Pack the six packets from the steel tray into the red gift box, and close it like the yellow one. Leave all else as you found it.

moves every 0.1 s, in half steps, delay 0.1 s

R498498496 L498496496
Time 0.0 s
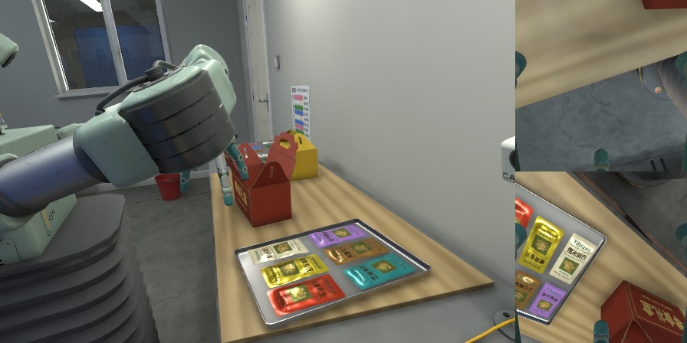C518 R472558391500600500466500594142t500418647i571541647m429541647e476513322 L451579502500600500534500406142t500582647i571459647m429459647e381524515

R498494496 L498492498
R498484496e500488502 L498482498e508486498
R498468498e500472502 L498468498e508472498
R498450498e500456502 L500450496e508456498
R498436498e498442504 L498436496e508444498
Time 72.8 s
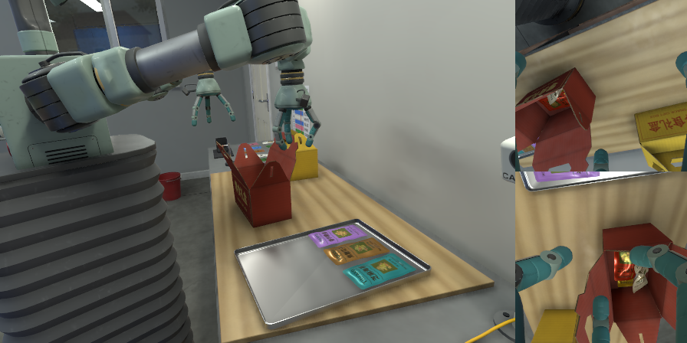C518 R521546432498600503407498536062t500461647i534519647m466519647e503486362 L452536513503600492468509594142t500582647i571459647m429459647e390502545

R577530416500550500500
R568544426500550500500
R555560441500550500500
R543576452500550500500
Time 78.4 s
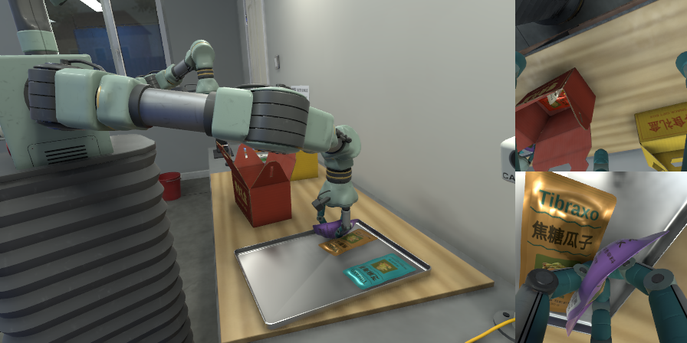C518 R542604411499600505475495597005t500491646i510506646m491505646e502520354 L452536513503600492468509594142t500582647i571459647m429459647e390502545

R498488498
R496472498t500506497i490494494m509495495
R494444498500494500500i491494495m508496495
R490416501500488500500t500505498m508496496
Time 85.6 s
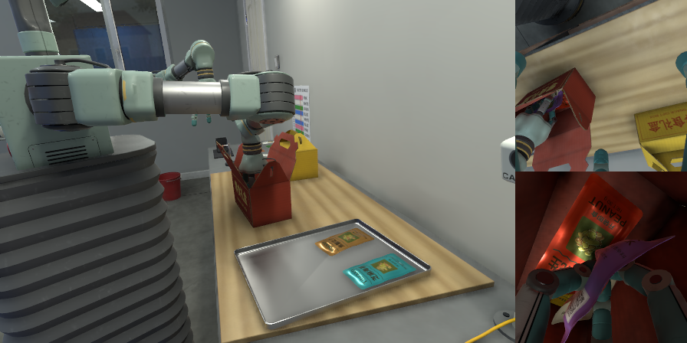C518 R489595458499600500405500467004t500490647i508505646m492506646e503514392 L452536513503600492468509594142t500582647i571459647m429459647e390502545

R500498496
hold
hold
hold
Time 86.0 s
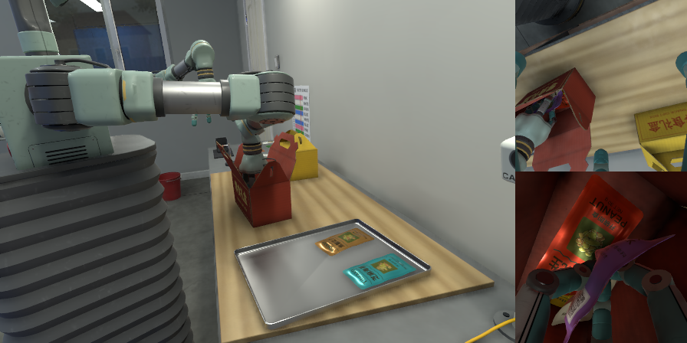C518 R490595458499600500405500467004t500490647i508505646m492506646e503514392 L452536513503600492468509594142t500582647i571459647m429459647e390502545

hold
hold
hold
hold
hold
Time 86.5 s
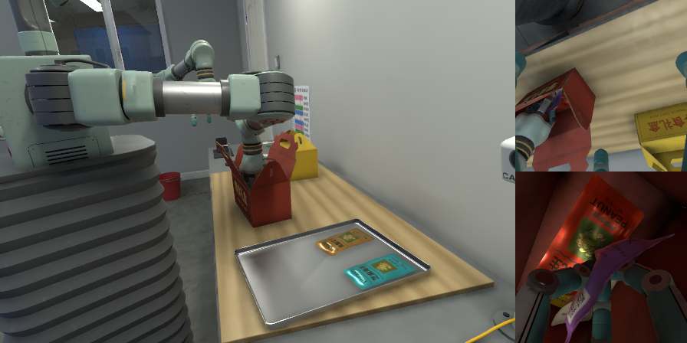C518 R490595458499600500405500467003t500490647i508505646m492506646e503514392 L452536513503600492468509594142t500582647i571459647m429459647e390502545

hold
hold
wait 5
Rt500498499i500500498m498499499
Rt500483501i514507501m485507501
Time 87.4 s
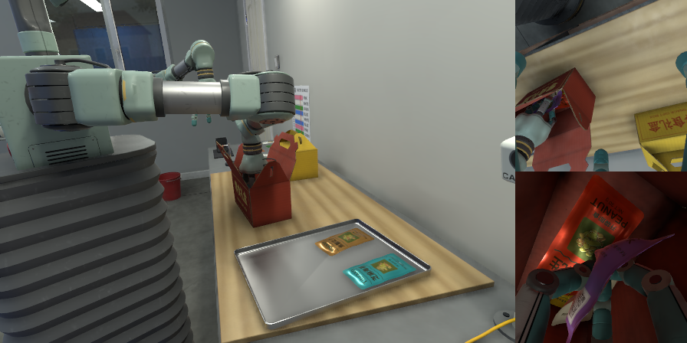C518 R490595458499600500405500467003t500490647i508505646m492506646e503514392 L452536513503600492468509594142t500582647i571459647m429459647e390502545

Rt500473500i524513501m475513501
Rt500476500i524513500m476514501
Ri515509499m485509500
Ri507504500m494503500
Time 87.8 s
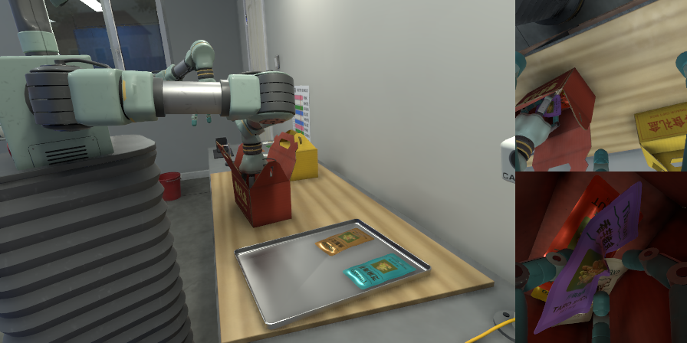C518 R490595458499600500405500467055t500464647i530517647m470518647e503514392 L452536513503600492468509594142t500582647i571459647m429459647e390502545

hold
R498496498
R498486498
R498474498
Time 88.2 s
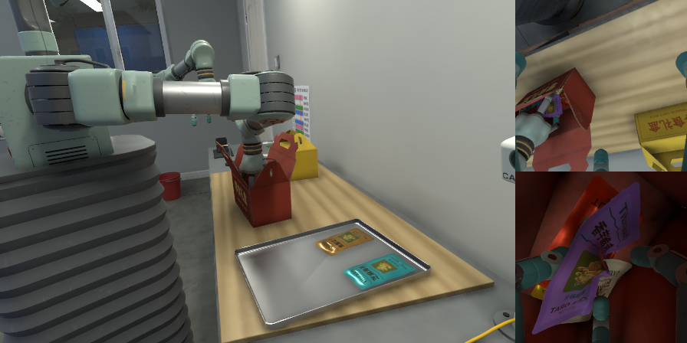C518 R490595458499600500405500467062t500461647i534520647m466519647e503514392 L452536513503600492468509594142t500582647i571459647m429459647e390502545

R498446498
R498420496
R498392496
R500372496500502500500
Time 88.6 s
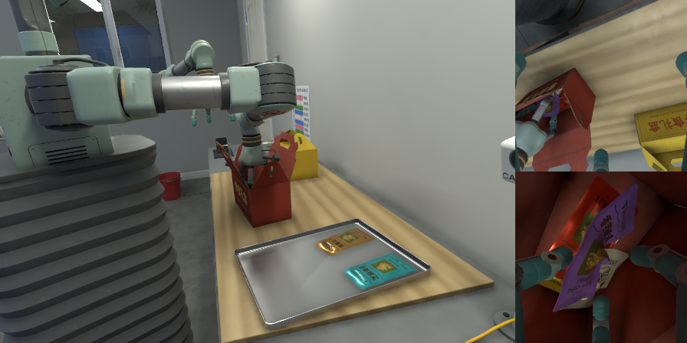C518 R490586458500600500405500468062t500461647i534520647m466519647e503509391 L452536513503600492468509594142t500582647i571459647m429459647e390502545

R503362490498506500500
R509358483498510500500
R515360473498516500500
R522364463500522498500e492412460
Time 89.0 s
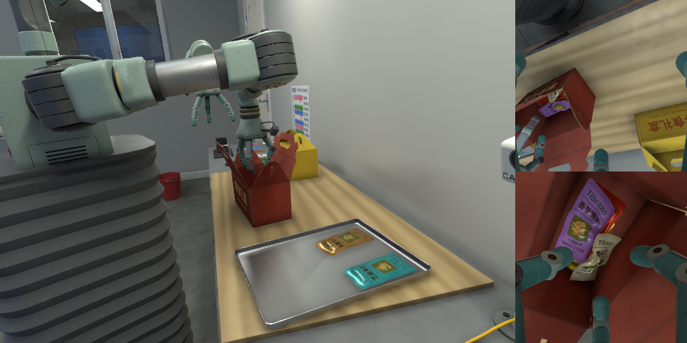C518 R491565456500600500404500471062t500461647i534520647m466519647e503496388 L452536513503600492468509594142t500582647i571459647m429459647e390502545

R539382446500530498500
R558406427500538498500
R575442412498544498500
R587470401498546498500
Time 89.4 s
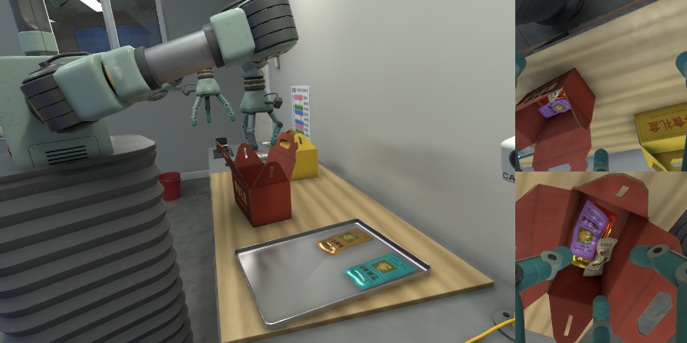C518 R498547448501600500401501487062t500461647i534520647m466519647e502484379 L452536513503600492468509594142t500582647i571459647m429459647e390502545

R594492397498548498500
R594502397498548498500
R594506397498550498500
R592506397498550498500
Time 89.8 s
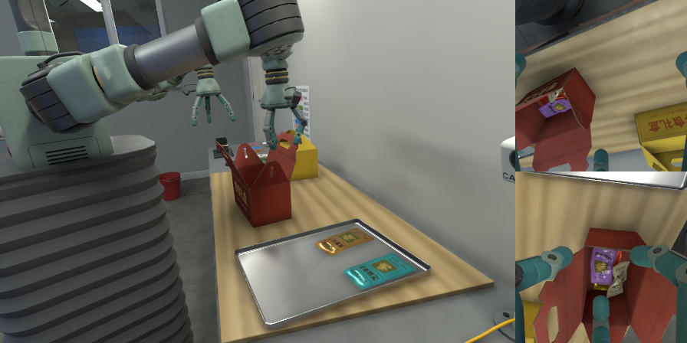C518 R513545432501600499401501514062t500461647i534520647m466519647e502483364 L452536513503600492468509594142t500582647i571459647m429459647e390502545

R592506397498550498500
R592506397500550498500
R591512401498550496500
R587518403498550496500
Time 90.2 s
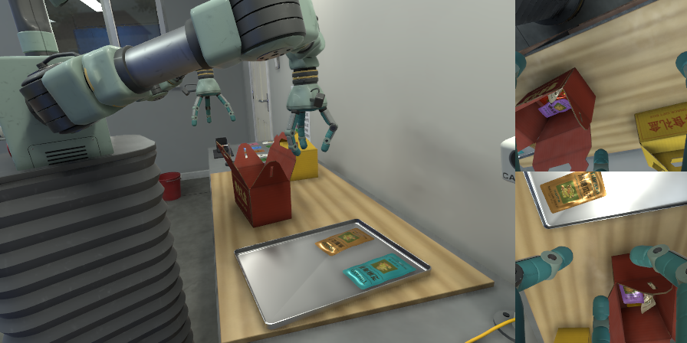C518 R528547415501600498409502541062t500461647i534520647m466519647e501485352 L452536513503600492468509594142t500582647i571459647m429459647e390502545

R577530414498548496500
R568542422498548496500
R555560437498550496500
R545576449498550498500
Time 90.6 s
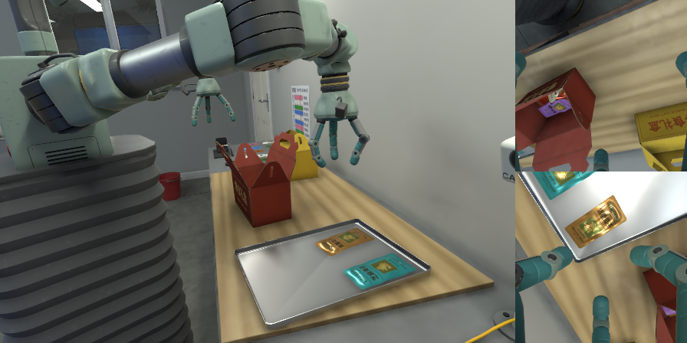C518 R541552402502600497423504564062t500461647i534520647m466519647e500489345 L452536513503600492468508594142t500582647i571459647m429459647e390502545

R530594464500550498500
R521608477500548496500
R509622487500550496500
R502630496498548496500
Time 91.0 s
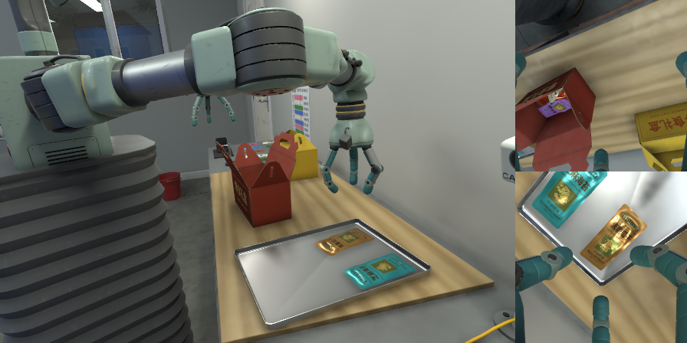C518 R547568396502600495444505582062t500461647i534520647m466519647e500497344 L452536513502600492468508594142t500582647i571459647m429459647e390502545

R498628498498546498500e510566530
R496618500500542498500
R496594500500534498500
R494566500500526498500
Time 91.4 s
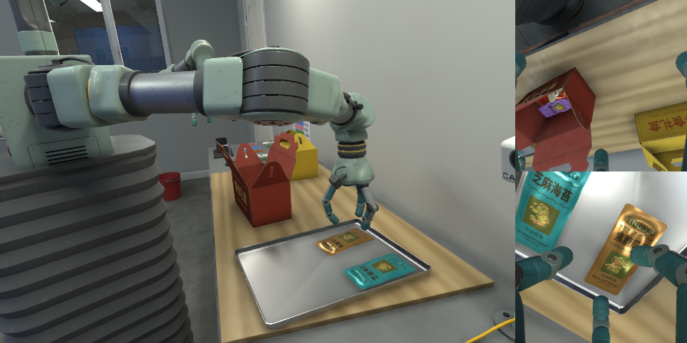C518 R547588395501600494466506594062t500461647i534520647m466519647e502508347 L452536513502600492468508594142t500582647i571459647m429459647e390502545

R494536500
R496516500
R496504500
hold
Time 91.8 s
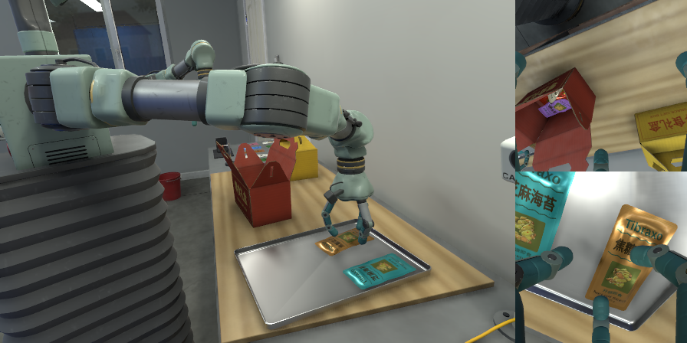C518 R547595395502600493475507596062t500461647i534520647m466519647e502513348 L452536513502600492468508594142t500582647i571459647m429459647e390502545

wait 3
R496496502
R496494502
hold
hold
R496496500
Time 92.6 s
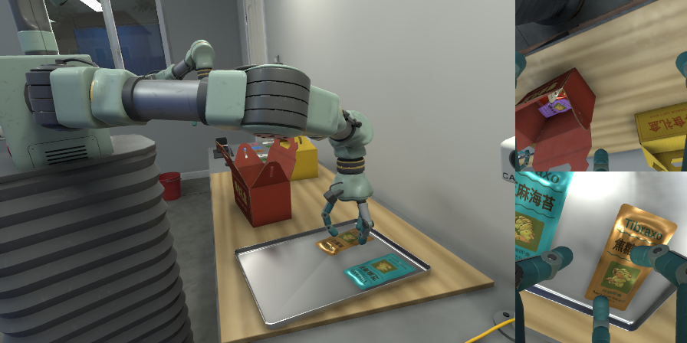C518 R547595395502600494475507596062t500461647i534520647m466519647e502513348 L452536513502600492468508594142t500582647i571459647m429459647e390502545

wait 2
R494498506500498500500t500492500i506504500m493504500
R491500517500492500500
R484504535500484500500
R479508549500478500500
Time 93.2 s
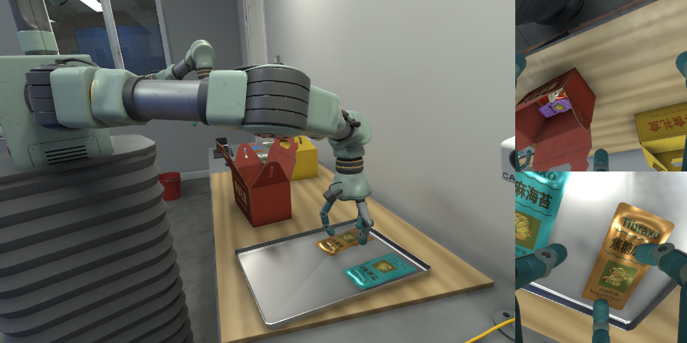C518 R546595397502600494472507596074t500455647i539523647m461522647e502513349 L452536513502600492468508594142t500582647i571459647m429459647e390502545

R477514555500476500500
R477520553500476498500
R482526537
R489530521
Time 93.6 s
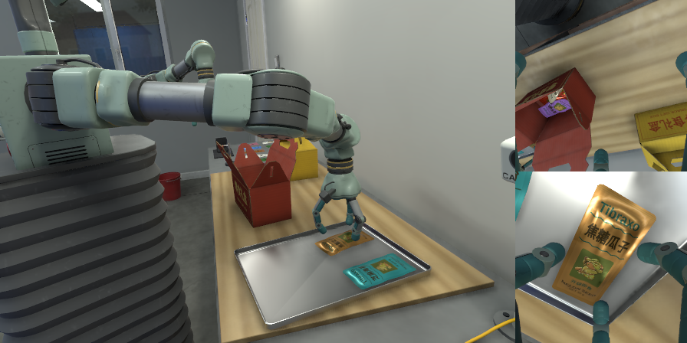C518 R543598405503600494460507592077t500454647i540523647m460523646e503514354 L452536513502600492468508594142t500582647i571459647m429459647e390502545

R494530506
R496524500
R496516500
hold
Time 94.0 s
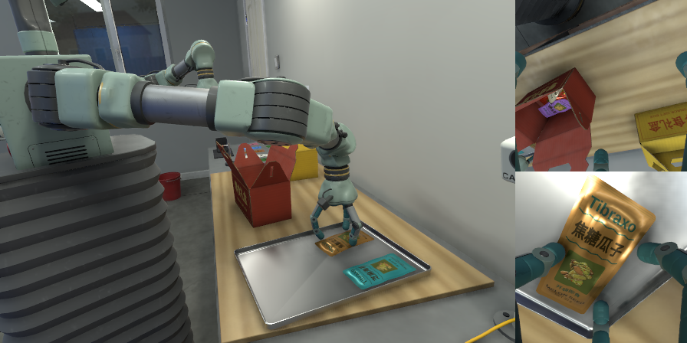C518 R543603407503600494458507591077t500454647i540523647m460523646e503517356 L452536513502600492468508594142t500582647i571459647m429459647e390502545

hold
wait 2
R498500498500500500500i501501500
hold
hold
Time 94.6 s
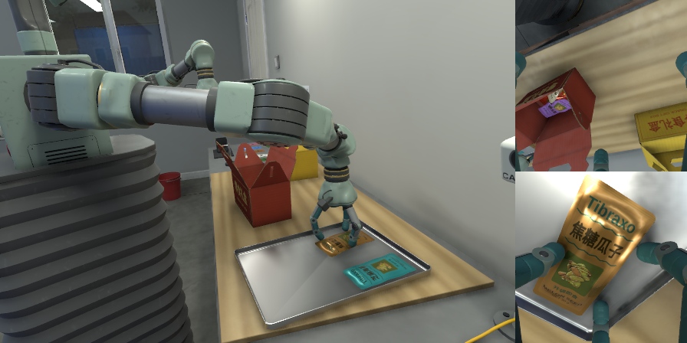C518 R543604407503600494458507591077t500453647i540523646m460523646e503518357 L452536513503600492468509594142t500582647i571459647m429459647e390502545

hold
Rt500508500i493496500m507496500
Rt500512500i489494500m510494500
Rt500512500m510494500
R498500498t500512500i490494500m510494500
